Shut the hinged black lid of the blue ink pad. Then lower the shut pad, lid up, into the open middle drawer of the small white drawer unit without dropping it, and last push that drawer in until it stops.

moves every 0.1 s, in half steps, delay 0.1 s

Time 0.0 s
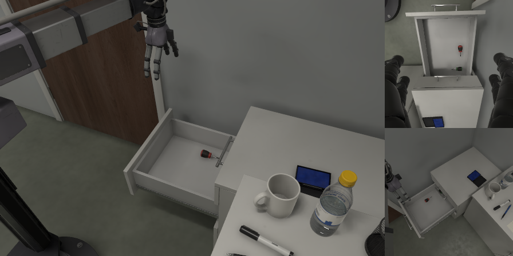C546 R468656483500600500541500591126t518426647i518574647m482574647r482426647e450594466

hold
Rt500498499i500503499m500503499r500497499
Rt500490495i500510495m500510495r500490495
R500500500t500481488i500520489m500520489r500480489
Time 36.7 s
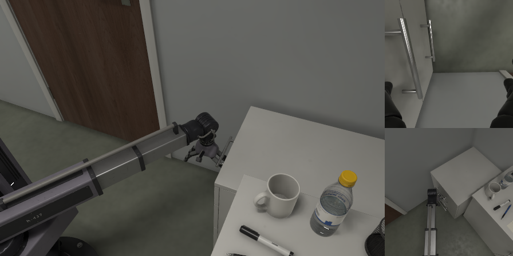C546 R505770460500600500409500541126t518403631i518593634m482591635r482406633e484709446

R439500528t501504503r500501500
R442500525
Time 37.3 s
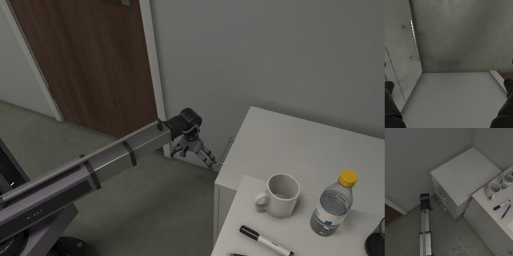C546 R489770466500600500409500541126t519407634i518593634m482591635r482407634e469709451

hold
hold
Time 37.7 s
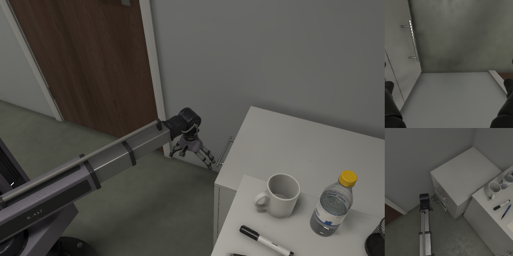C546 R489770466500600500409500541126t519407634i518593634m482591635r482407634e469709452

hold
hold
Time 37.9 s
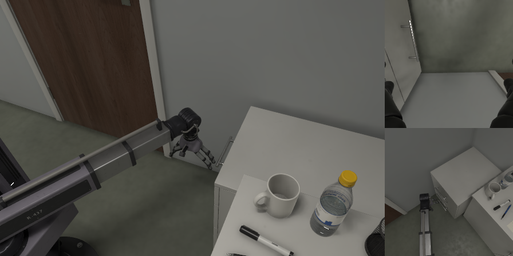C546 R489770466500600500409500541126t519407634i518593634m482591635r482407634e469709452

hold
hold
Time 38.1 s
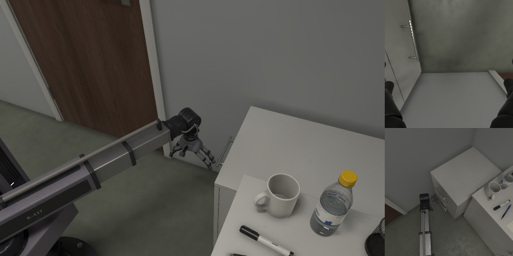C546 R489770466500600500409500541126t519407634i518593634m482591635r482407634e469709452

hold
hold
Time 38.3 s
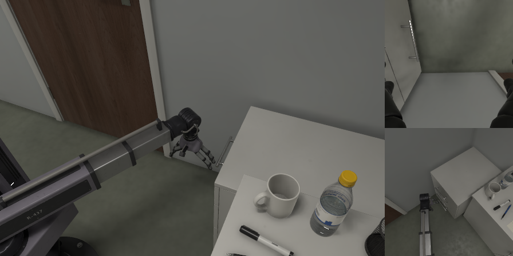C546 R489770466500600500409500541126t519407634i518593634m482591635r482407634e469709452

hold
hold
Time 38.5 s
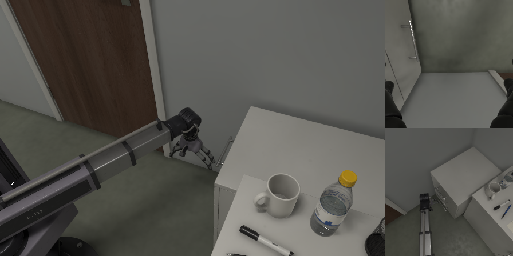C546 R489770466500600500409500541126t519407634i518593634m482591635r482407634e469709452

hold
hold
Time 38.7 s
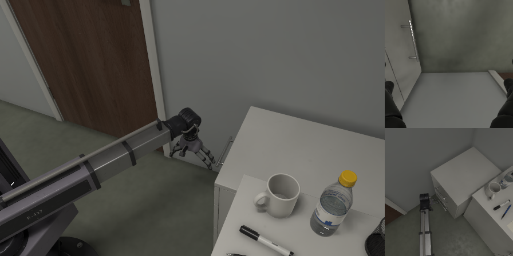C546 R489770466500600500409500541126t519407634i518593634m482591635r482407634e469709452

done
